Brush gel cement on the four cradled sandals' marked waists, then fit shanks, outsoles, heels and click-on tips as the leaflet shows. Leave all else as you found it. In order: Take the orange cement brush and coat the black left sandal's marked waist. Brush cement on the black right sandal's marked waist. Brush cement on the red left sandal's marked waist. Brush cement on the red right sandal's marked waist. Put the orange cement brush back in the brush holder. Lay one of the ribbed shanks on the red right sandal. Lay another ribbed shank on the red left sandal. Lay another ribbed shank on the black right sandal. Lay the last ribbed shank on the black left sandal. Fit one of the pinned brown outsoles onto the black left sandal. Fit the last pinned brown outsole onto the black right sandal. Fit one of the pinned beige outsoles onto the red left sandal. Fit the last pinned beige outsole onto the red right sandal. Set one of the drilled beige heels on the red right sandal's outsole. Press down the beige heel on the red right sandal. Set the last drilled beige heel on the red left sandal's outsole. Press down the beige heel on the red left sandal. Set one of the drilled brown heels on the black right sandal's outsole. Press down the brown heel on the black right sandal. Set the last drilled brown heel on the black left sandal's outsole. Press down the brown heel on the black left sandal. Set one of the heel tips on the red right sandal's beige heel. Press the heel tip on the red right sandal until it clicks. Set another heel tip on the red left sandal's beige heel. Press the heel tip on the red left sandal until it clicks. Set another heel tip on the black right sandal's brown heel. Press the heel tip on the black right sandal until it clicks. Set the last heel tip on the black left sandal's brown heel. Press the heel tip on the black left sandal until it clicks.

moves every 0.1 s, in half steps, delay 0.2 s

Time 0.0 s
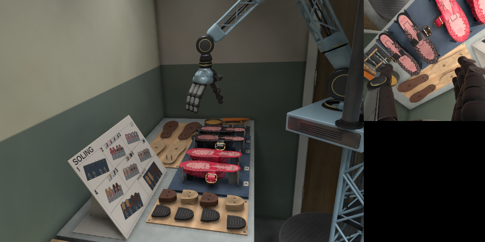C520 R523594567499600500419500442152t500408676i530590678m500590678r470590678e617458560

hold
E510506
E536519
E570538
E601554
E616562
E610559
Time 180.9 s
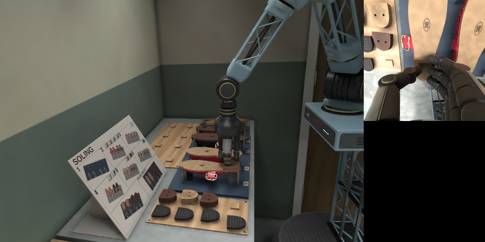C520 R536627485500600499523501597012t500482673i530514676m500517676r470517676e605466478

hold
R503534501t500503500i500503501m500500501r500500501
R503530501t500489502i500516502m500513502r500513502
R503518501t500472503i500529502m500527502r500527502
R502502499t500466503i500529501m500529503r500529503
R499480498t500461503i500523500m500535503r500534503
R491462491m500526501r500520501
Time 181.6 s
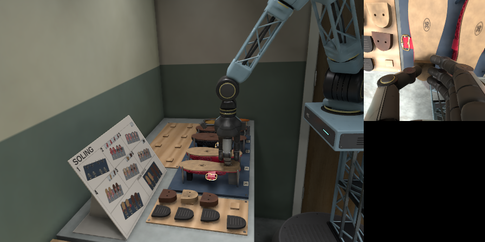C520 R536626485500600499524501597026t500476673i530532678m500525676r470525676e606466478

R468454479t500491500m500508500r500507500
R445464466500498500500t500500501m500499500r500499500
R421484449500496500500t500503501r500498500
R409494440500496500500m500497500e458542455
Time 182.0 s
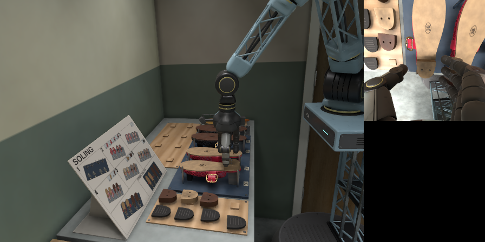C520 R532619483499600500523501597085t500445675i530549678m500554678r470552678e608465477

R403508436500496500500m500498500
R402518435500494500500
R406530439
R417538447498496501500
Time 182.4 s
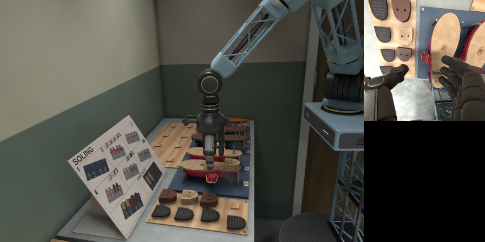C520 R514619471500600500521500598079t500448676i530549678m500550678r470550678e599475468

R438554461
R459564474499498503500
R480562488
R493552495
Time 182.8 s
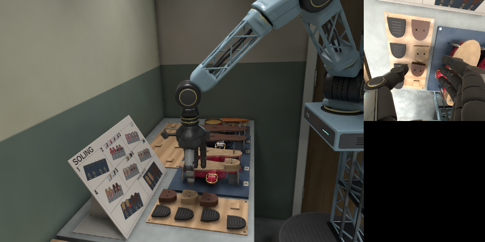C520 R499628461501600500518499598079t500448676i530549678m500550678r470550678e587487462

R498534501
R502518504
R501504502
hold
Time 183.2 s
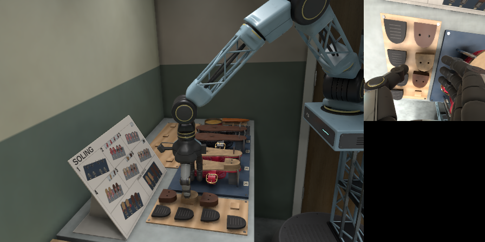C520 R497637460500600500518500598079t500448676i530549678m500550678r470550678e584491461

hold
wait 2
R500502500t500503500i500496500m500497500r500497500
R500506500t500505500i500495500m500495500r500495500
R500516500i500495500m500495500
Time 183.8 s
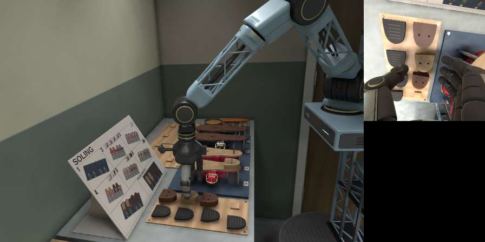C520 R497637460500600500518500598078t500448676i530549678m500549678r470550678e584491461

R500526500t500505500i500495500m500495500r500495500
R500534500t500505500i500495500m500495500r500495500
R502534499t500505500r500495500
R502528499t500506499i500497500m500497500
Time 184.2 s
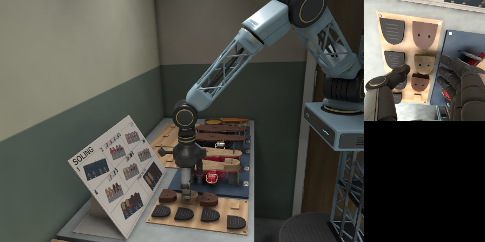C520 R497641460500600500518500598067t500453676i530543678m500544678r470544678e582494460

R500520500t500501500i500499500r500499500
R501512502t500501500r500499500
hold
R501500502
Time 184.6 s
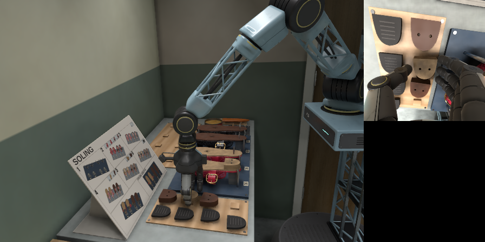C520 R497646459500600500518500598061t500457676i530541678m500541678r470541678e580496460

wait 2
Rt500504500i500496500m500496500r500496500
Rt500507500i500493500m500493500r500492500
Rt500510500i500490500m500490500r500490500
Rt500504499i500498499m500498499r500498499
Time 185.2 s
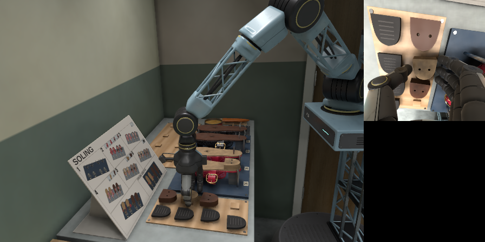C520 R497646460500600500518500598055t500459676i530538678m500538678r470538679e580496460

Rt500511497i500495499m500495499r500496499
Rt500520494i500491498m500491498r500493498
Rt500524492i500487497m500487497r500490497
Rt500521494i500486497
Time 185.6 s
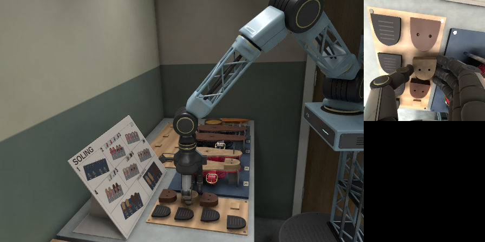C520 R497646460500600500518500598048t500465675i530536678m500536678r470531677e580496460

Rt500521493i500482496m500482496r500493498
Rm500481496
Ri500482496
hold
R500494500
